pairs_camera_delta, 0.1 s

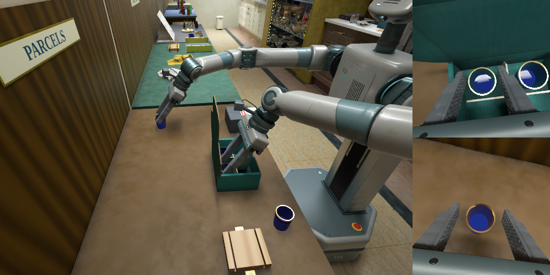R -213 -97 968, -59 71 39, -18 -59 79, 72. L 64 88 692, -50 72 49, -7 -60 80, 54. Base. Camera 1338, 0 -80 -60

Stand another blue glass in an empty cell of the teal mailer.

R: position x=+0 y=+3 z=+3 | L: position x=+10 y=-32 z=-23 rotation rx=-0.1 ry=+0.0 rz=+0.0 grip=+8 | base forward=+0 left=+0 turn_left=+0.0
